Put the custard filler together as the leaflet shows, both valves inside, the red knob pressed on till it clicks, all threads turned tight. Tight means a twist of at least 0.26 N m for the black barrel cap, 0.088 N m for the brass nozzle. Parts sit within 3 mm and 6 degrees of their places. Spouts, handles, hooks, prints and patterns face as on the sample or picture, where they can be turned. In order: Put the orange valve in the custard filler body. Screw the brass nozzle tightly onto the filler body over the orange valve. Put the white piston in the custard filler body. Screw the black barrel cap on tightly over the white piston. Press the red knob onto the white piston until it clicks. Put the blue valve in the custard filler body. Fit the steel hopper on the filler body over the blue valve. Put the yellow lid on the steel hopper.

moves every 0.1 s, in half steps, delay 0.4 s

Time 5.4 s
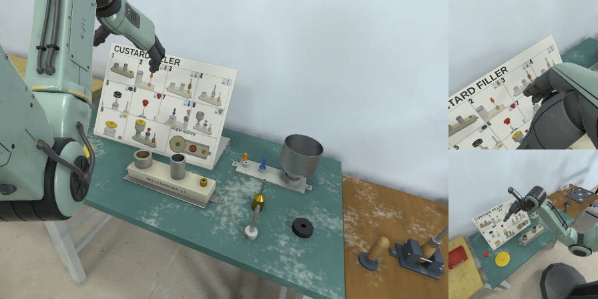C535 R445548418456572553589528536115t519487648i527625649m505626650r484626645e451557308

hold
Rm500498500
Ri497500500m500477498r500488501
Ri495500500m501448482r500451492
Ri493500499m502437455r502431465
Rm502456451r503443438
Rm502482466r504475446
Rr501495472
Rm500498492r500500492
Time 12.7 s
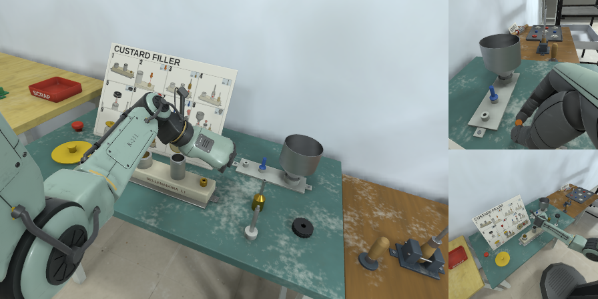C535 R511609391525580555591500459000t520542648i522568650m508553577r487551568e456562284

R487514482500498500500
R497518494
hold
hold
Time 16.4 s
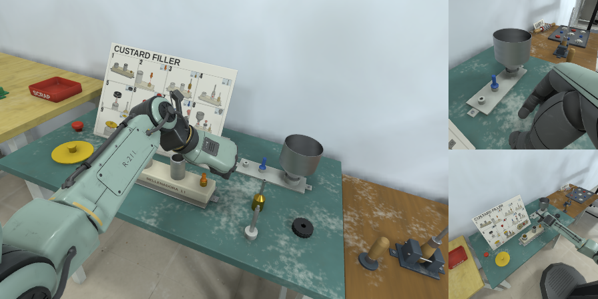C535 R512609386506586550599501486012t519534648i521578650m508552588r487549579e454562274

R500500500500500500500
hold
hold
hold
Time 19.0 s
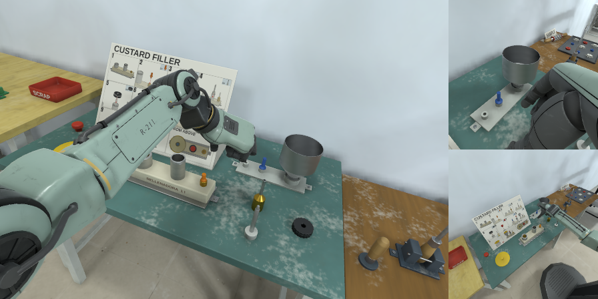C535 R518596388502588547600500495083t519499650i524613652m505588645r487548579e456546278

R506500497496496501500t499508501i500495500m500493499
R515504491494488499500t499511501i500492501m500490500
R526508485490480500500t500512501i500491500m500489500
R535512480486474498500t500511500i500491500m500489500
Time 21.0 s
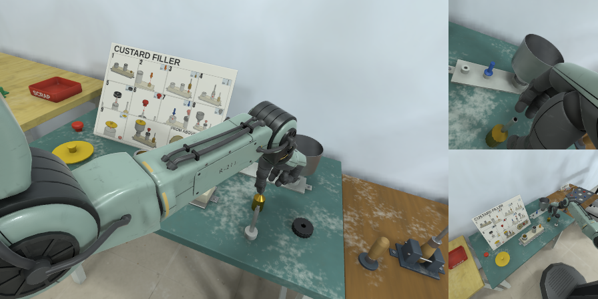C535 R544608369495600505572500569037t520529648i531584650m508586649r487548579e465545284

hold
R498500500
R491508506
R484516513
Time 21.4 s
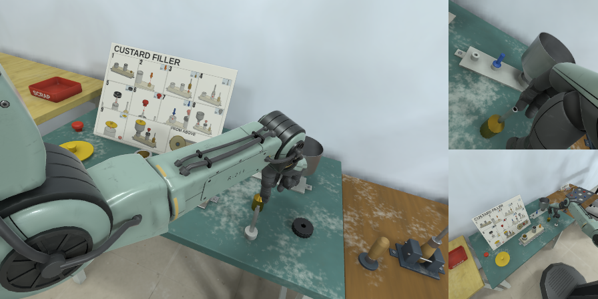C535 R546612368500600499560500580043t520525649i531588650m508587650r487548580e467545285

R480522516
R482526515
R486530513
R491530508502498502500t500502500i500498500m500499500
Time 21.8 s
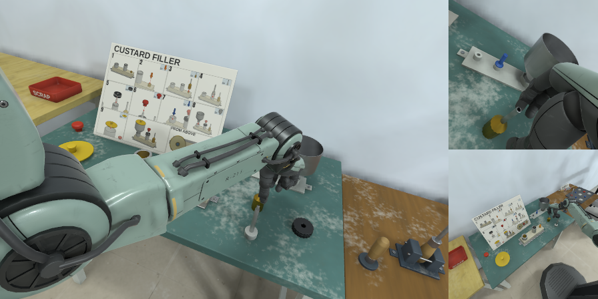C535 R544614369500600499560500580043t520525649i531588650m508587650r487548580e466545285

R496524503t500505500i500495500m500495500
R500516500t500505500i500495500
R500508500t500505500i500495500m500495500
Rt500504500i500495500m500495500
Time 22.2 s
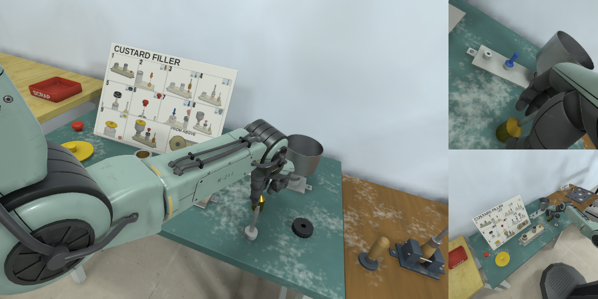C535 R541619372500600499560500580043t520525649i531588650m508587650r487548580e466545286

Rt500504500i500494500m500495500
R500500500500502498500t500499500i500494500m500495500
Ri500494500m500499500
Rt500505499i500498499m500499499
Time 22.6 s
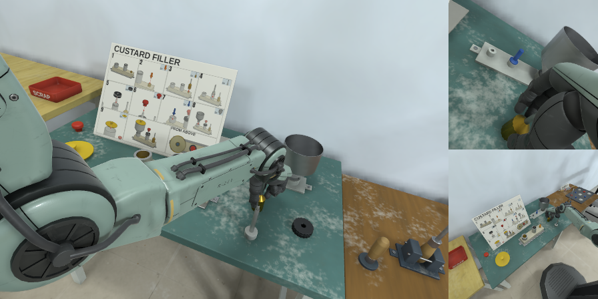C535 R541623372500600500559500581031t520531649i531581650m508581650r487548580e467544287

Rt501514497i499497498m500497498r500500497
Rt501516496i499496498m500495498r500500496
Rt501513497
Ri499494498m500494498r500500496
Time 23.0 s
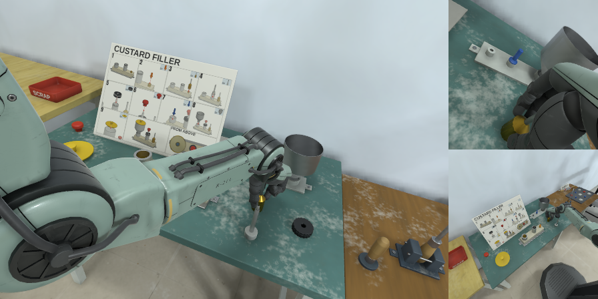C535 R541623372500600500560500580027t520530649i531575651m508577650r487548580e467544286

R500498500t501512497
R500488500500496500500t501513497m500493498r500500497
R496478501500490500500r500501497
R485470505500480500500t501514497i499494499r500501497
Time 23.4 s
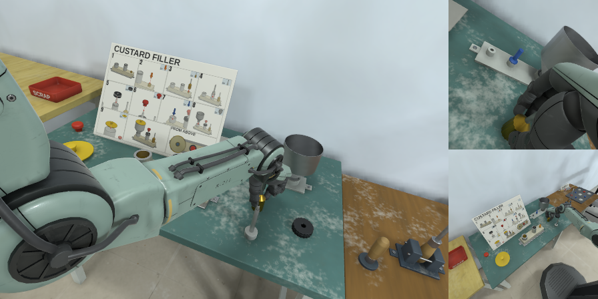C535 R541623372500600500560500580024t520534648i531576650m508577649r487548575e467544286

R473466507498470500500r500501497
R461464511498464500500t501516496i499492498m499492497r500501497
R453464512500464502500t501517495i499491497
R449466513500464502500r500501498
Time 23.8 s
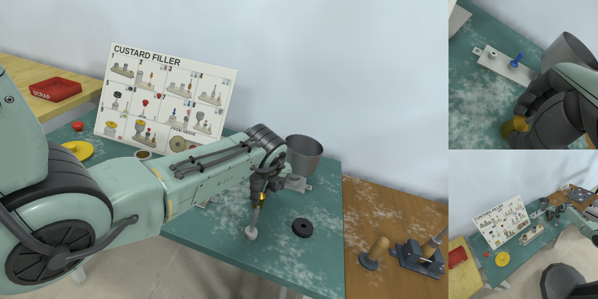C535 R540620372501600500555500584024t520534648i531576649m508577650r487549572e466545286

R449466513500464500500r499502499
R449466511500462500500m500491497
R451468510500462502500
R451470510500464502500
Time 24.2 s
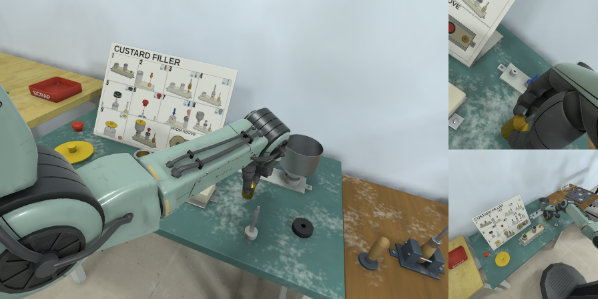C535 R529611375501600499528500596023t520535648i531576650m508577650r487550568e464545284

R451470510500464502500
R449474511500464502500
R451476510500464502500
R453478508498462502500
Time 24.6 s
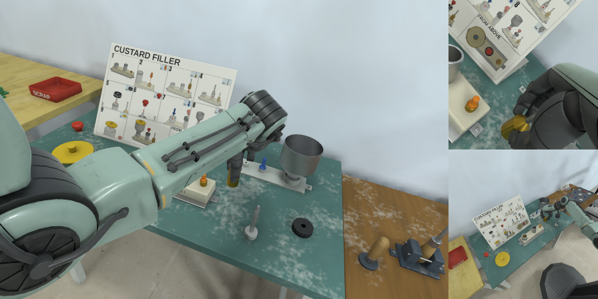C535 R518604377502600500500500600023t520535648i531576650m508577650r486552567e464545284

R457482507498462502500
R467492508500466502500
R475502506500470502500t500516495i498492498m500491496
R486508502500478502500
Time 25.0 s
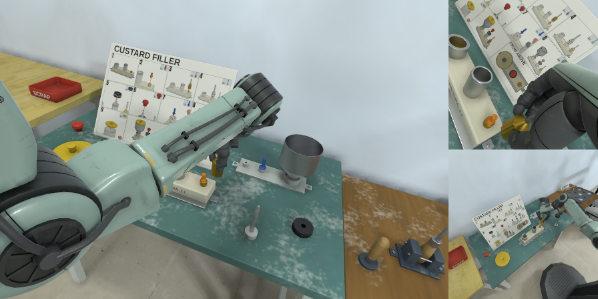C535 R508599379501600500475500597023t520535648i531576650m508577650r486552567e464545285

R496512501500488502500
R500510500
hold
hold
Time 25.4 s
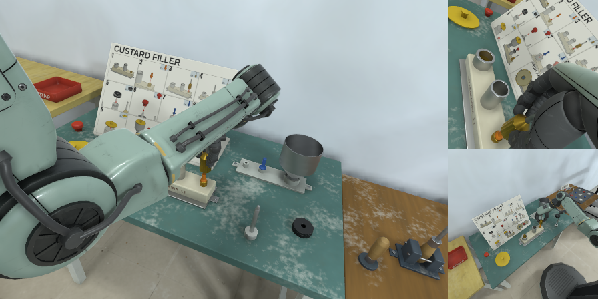C535 R502598380501600500452500588023t520535648i531576650m508577650r486552567e466544289

hold
R500500498
R499502496
R500506498
R500508500
R500510500
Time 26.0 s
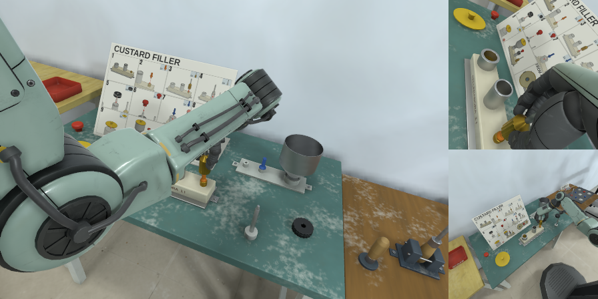C535 R501600380500600500449500586023t520534648i531576650m508577649r486552567e467544290

R500510500
R500508500
R500508498
R500508498
